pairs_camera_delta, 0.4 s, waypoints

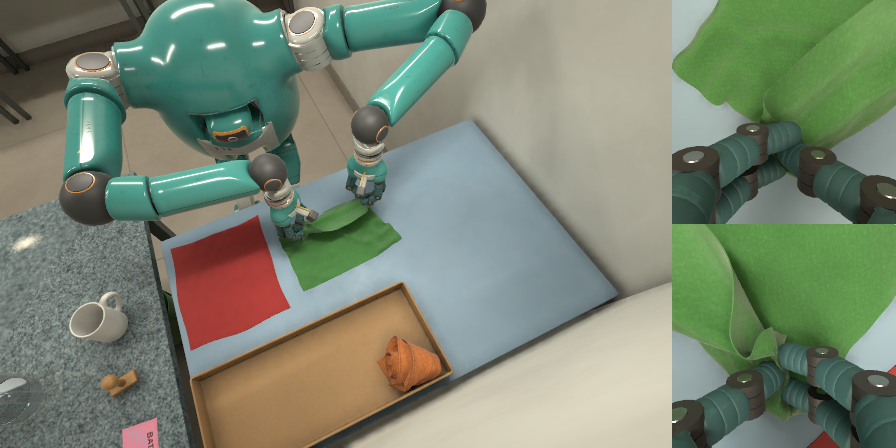R -97 15 850, 14 48 87, -41 82 -39, 0, tips 0 -8 146, 12 4 147, -12 4 147. L 73 -66 850, 4 52 85, -96 -22 18, 0, tips 0 5 144, 12 2 144, -12 -5 147. Base. Camera 833, -5 -45 -89

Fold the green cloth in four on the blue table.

R: position x=+16 y=+26 z=-2 rotation rx=-8.3 ry=+2.2 rz=-1.0 grip=+1 thumb thumb_x=+0 thumb_y=+17 thumb_z=-9 index index_x=+0 index_y=-14 index_z=-7 middle middle_x=+0 middle_y=-14 middle_z=-7 | L: position x=+26 y=+37 z=+3 rotation rx=-6.9 ry=+3.1 rz=-4.1 thumb thumb_x=+0 thumb_y=-15 thumb_z=-8 index index_x=+0 index_y=+8 index_z=-4 middle middle_x=+0 middle_y=+13 middle_z=-7 | base forward=+0 left=+0 turn_left=+0.0
